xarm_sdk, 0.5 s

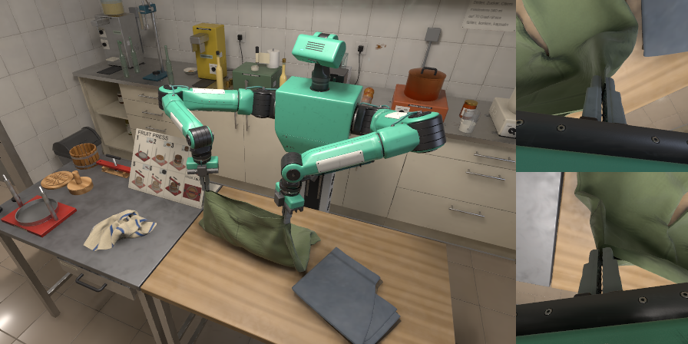R 534 -283 246, 4 2 -100, -47 88 0, 3. L 572 56 246, 3 -4 -100, 68 74 -1, 3. Camera 1311 291 985, -74 -34 -58, -41 91 0
right.set_servo_cartesian([534.2, -282.6, 246.0, 180.0, 2.6, -151.8])
right.set_gripper_position(26)
left.set_servo_cartesian([572.3, 56.0, 245.8, -179.5, 2.7, 137.4])
left.set_gripper_position(25)

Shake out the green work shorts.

right.set_servo_cartesian([599.3, -290.2, 169.8, 180.2, 2.8, -155.3])
right.set_gripper_position(38)
left.set_servo_cartesian([641.6, 49.3, 170.7, -179.6, 2.9, 141.8])
left.set_gripper_position(0)
